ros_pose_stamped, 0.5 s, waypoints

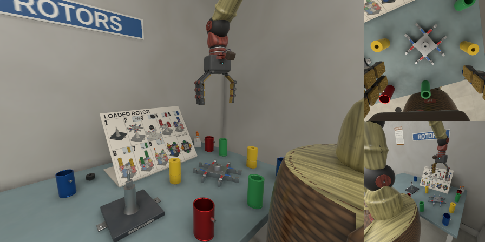R 498 19 296, 0 0 -100, 0 -100 0, 132. Base. Camera -45 396 349, 91 -38 -18, -39 -92 -2
pose: {position: {x: 0.4979, y: 0.0193, z: 0.2958}, orientation: {x: 1.000, y: 0.000, z: 0.000, w: 0.001}}
gripper: {position: 0.1320}
base: {forward: 0.0000, left: 0.0000, turn_left: 0.000}

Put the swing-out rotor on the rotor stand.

pose: {position: {x: 0.4951, y: 0.0173, z: 0.2114}, orientation: {x: 1.000, y: -0.018, z: -0.001, w: -0.001}}
gripper: {position: 0.0920}
base: {forward: 0.0000, left: 0.0001, turn_left: 0.000}
